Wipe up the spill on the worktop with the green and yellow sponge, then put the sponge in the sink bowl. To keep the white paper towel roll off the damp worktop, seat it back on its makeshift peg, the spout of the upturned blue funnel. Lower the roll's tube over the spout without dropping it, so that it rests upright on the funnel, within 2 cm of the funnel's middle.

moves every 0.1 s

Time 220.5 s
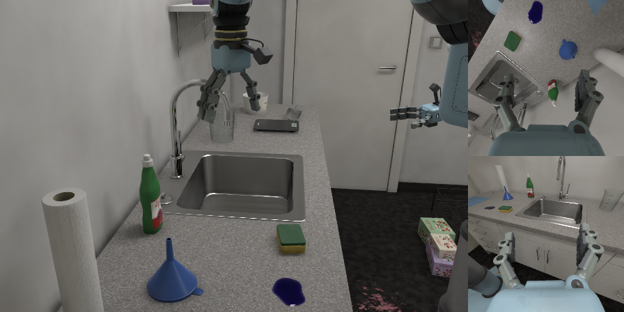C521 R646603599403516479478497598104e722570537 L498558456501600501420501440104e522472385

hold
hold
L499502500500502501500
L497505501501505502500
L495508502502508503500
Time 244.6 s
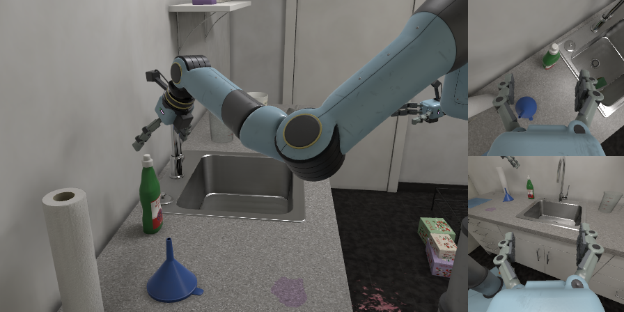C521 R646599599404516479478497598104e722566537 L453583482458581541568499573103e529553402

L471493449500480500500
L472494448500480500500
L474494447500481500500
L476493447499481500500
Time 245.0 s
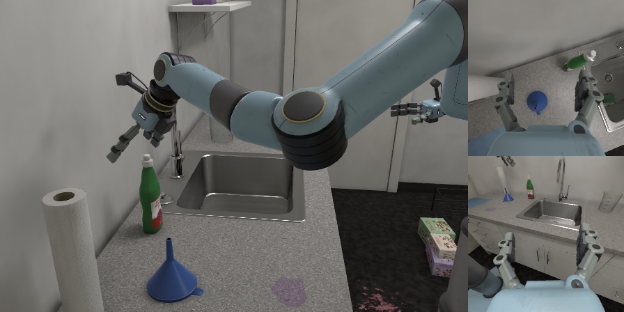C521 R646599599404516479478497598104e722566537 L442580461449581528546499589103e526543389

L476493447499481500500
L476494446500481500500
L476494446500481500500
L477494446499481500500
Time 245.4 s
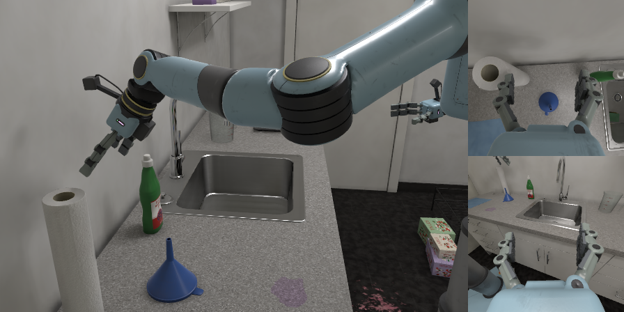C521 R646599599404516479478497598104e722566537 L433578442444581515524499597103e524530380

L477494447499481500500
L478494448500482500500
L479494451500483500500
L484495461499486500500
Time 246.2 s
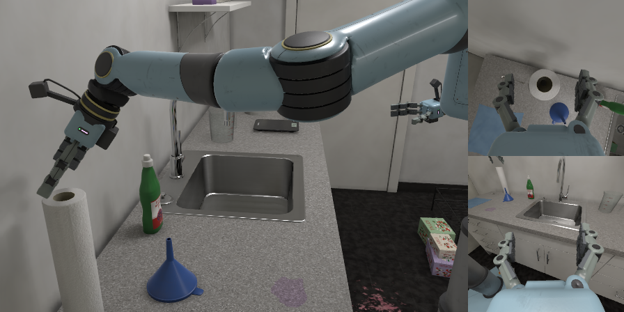C521 R646599599404516479478497598104e722566537 L421575414442581495490500600103e522522377

hold
hold
L500509500500498502500
L499518499500497502500
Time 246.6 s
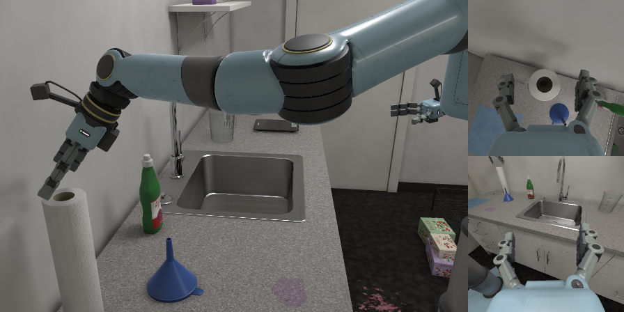C521 R646599599404516479478497598104e722566537 L421577414441580493489500599103e523523377

L499528499500497502500
L499532499500498502494
L500534499
L500532499
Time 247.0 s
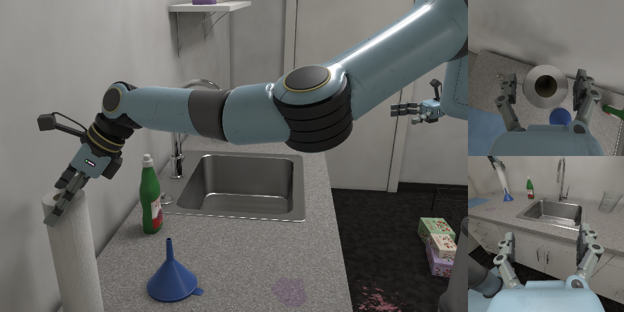C521 R646599599404516479478497598104e722566537 L421590414440579492486500599097e525533381

L500527500
L501522500
L501512500
L500504500
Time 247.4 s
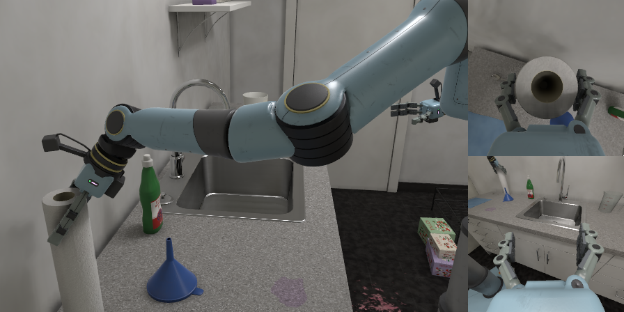C521 R646599599404516479478497598104e722566537 L421598414440579492487500599097e526539384

hold
L500500500500500500468
hold
hold
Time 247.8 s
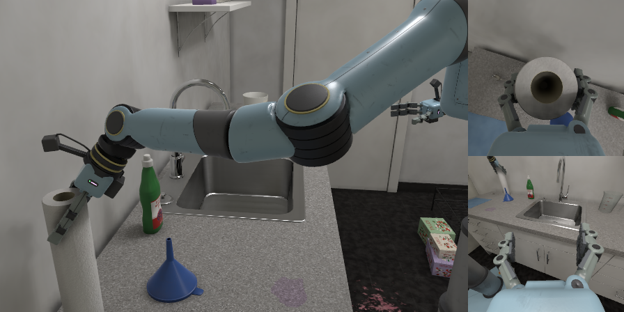C521 R646599599404516479478497598104e722566537 L421598414440579492487500599083e526540384

hold
hold
L501499500
L501498500
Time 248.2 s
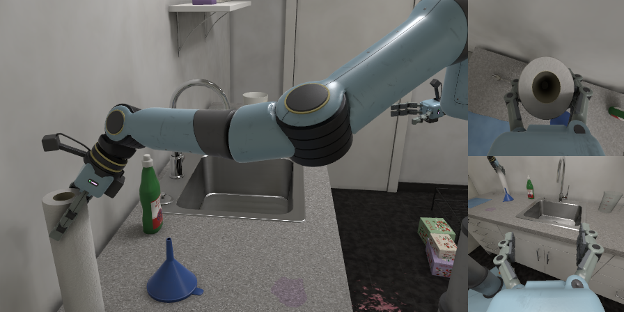C521 R646599599404516479478497598104e722566537 L421598414440579492487500599065e526540384

L500491500
L500481500
L502467502500500500495
L505457506500498500500
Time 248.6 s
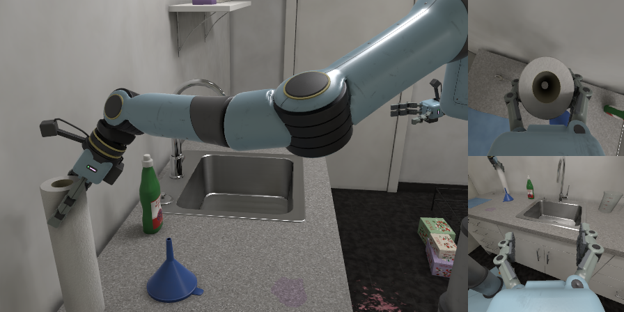C521 R646599599404516479478497598104e722566537 L421589414440579492486500599065e525535382

L509453516500495500500
L515455526500492499500
R500500500 L522460534500491500500
L528465538500490500500
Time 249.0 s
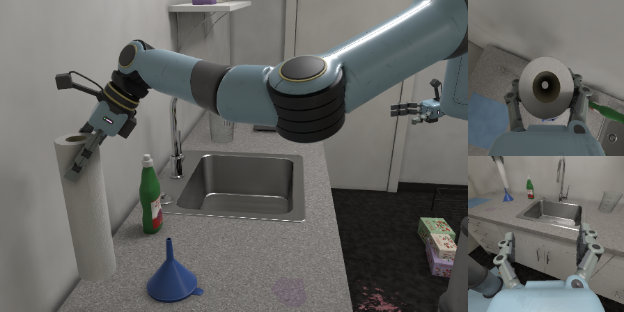C521 R646599599403516479478497598104e722566537 L426574423441580486478500597064e523530382

L537469534500492500500
L544471528499494499500
L548476521
L550483518
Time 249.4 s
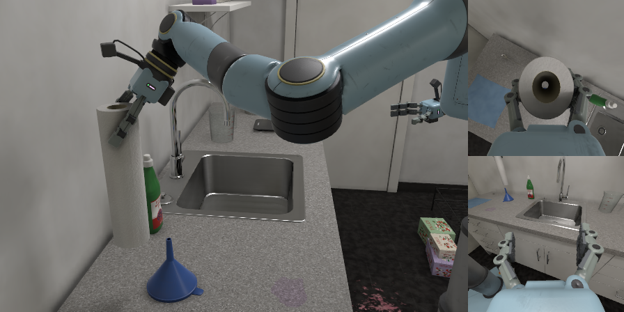C521 R646599599404516479478497598104e722566537 L445561436442579480469501595064e522531383

L548491515
L544498513
L534502510
L523503507
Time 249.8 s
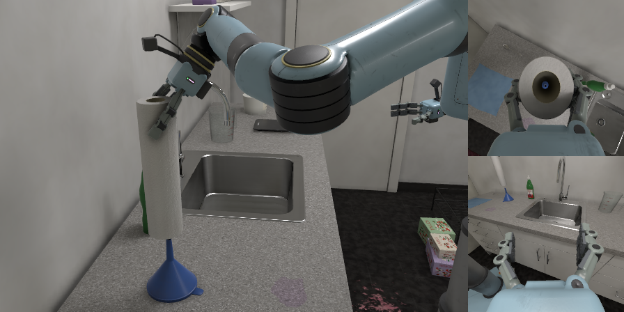C521 R646599599403516479478497598104e722566537 L460560440442579480469501595064e523526379

L511501504
L504500501
hold
hold
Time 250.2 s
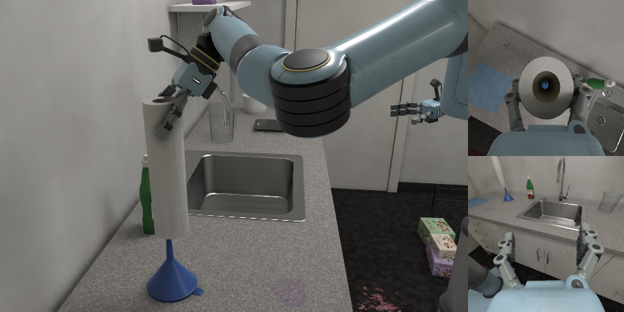C521 R646599599404516479478497598104e722566537 L462561441443580480469502595064e523528379

L497506499
L494513499
L494522499
L497527500
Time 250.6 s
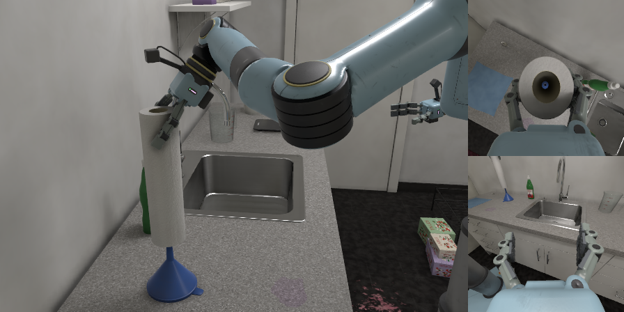C521 R646599599404516479478497598104e722566537 L460567441443580480469502595064e524532380

L500531500
L500531500
L500527500
L501522500
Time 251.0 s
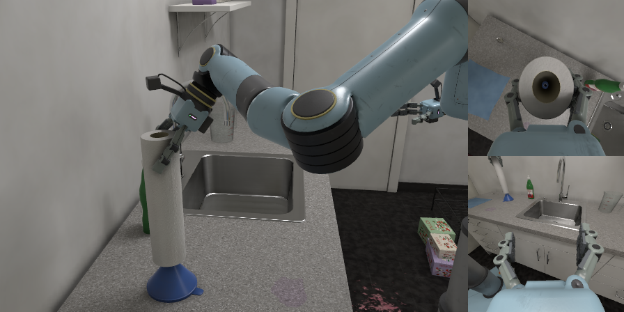C521 R646599599404516479478497598104e722566537 L460578441443579480469502595064e528541382

L501516500
L501511500
L501506500
hold
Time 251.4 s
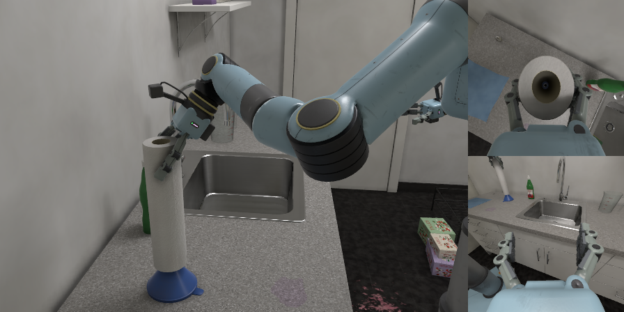C521 R647599599403516479478497598104e722566537 L461582441442579480469502595064e530544382

hold
L499500500500500500500
hold
hold
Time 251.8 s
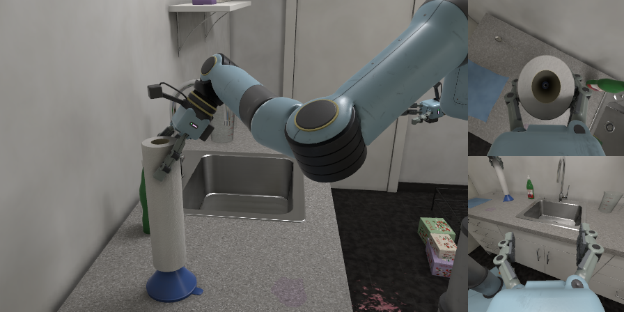C521 R646599599404516479478497598104e722566537 L460582441442579480469502595064e530544382

hold
hold
L500500499500500500532
hold
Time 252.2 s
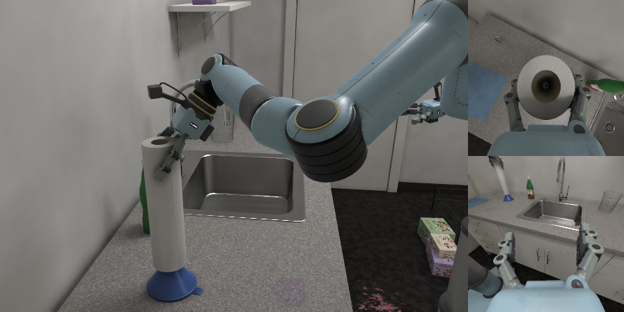C521 R646599599404516479478497598104e722566537 L460582441442579480469502595067e530544382

hold
hold
hold
hold
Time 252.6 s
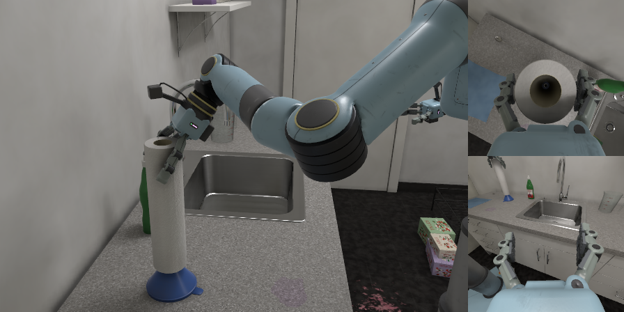C521 R646599599404516479478497598104e722566537 L460582440442579480469502595100e530544382

L502498501
L506494502500500499500
L511487504500500499504
L518477506
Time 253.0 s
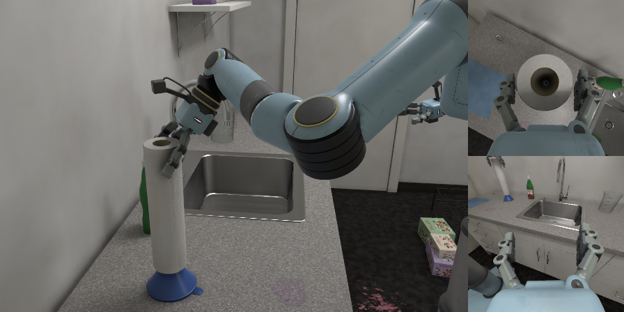C521 R646599599404516479478497598104e722566537 L462580441443580480469502595100e530543382

L523470507
L525466507
L523468507
L517475505
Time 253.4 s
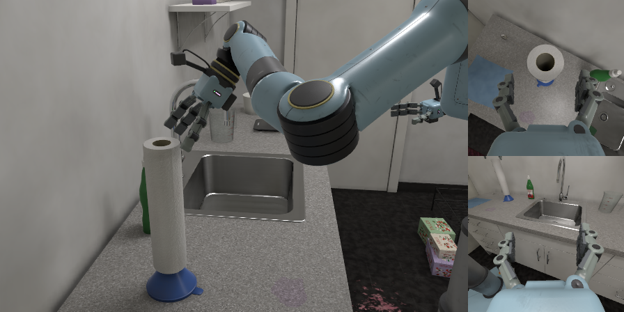C521 R646599599403516479478497598104e722566537 L473566445443579480470502595104e527538381

L511484503
L506492501
hold
hold
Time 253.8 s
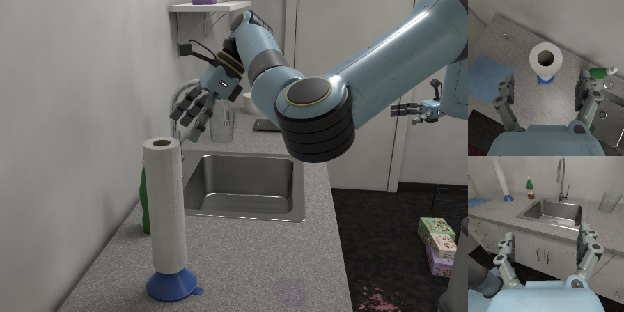C521 R646599599404516479478497598104e722566537 L475563445443579480469502595104e526537382

hold
hold
hold
hold
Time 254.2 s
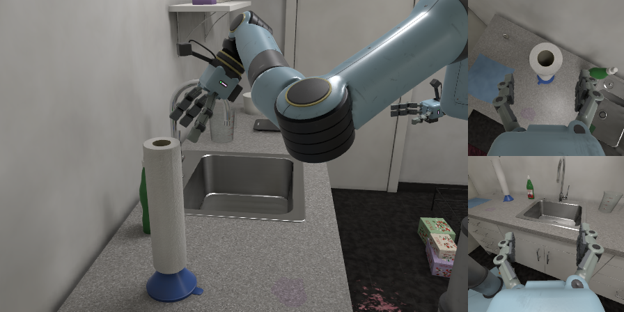C521 R646599599404516479478497598104e722566537 L475563445443579480469502595104e526537382

hold
hold
hold
hold
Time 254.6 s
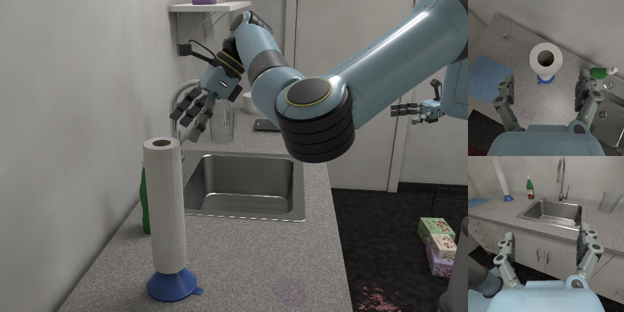C521 R646599599404516479478497598104e722566537 L475563445443579480469502595104e526537382

hold
hold
hold
hold
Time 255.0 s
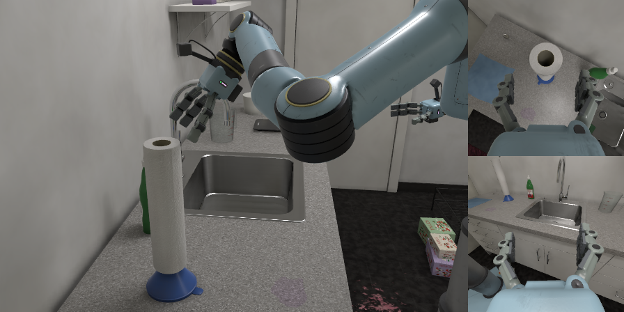C521 R646599599404516479478497598104e722566537 L475563445443580480469502595104e526537382

done
